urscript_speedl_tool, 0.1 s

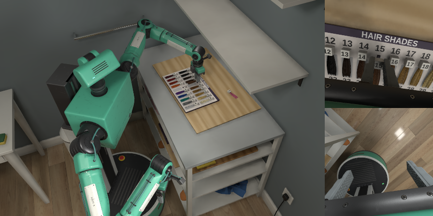R -80 1285 670, 1 100 -1, -29 -1 -96, 110. L 136 1333 1477, -1 100 -1, 39 0 -92, 17. Base. Camera 1389, -5 73 68, 100 7 0

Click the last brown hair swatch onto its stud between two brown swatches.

speedl(in_tool([0.000, 0.000, 0.000, 0.00, 0.00, 0.00]), a=5) # right
rq_move(0) # right
speedl(in_tool([0.010, -0.003, 0.030, 0.00, 0.00, 0.00]), a=5) # left
rq_move(254) # left
set_base([0.000, 0.000, 0.00])
